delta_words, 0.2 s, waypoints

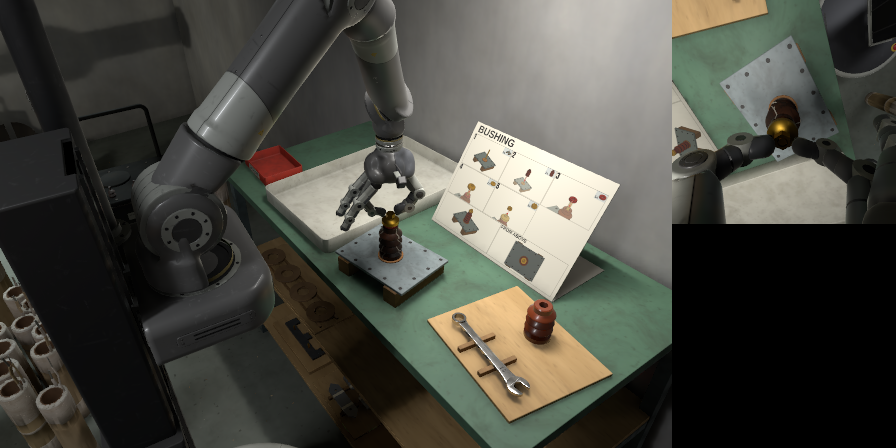R 84 705 1028, 0 100 0, -99 0 -14, 18, tips 0 -22 158, 30 111 167, 0 19 160, -30 112 166. Base. Camera 885, -4 58 82, 100 6 0

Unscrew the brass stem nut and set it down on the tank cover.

R right 1 away 1 cw 26 close 1t500501500i500510492m500500500r500510492 B500500500
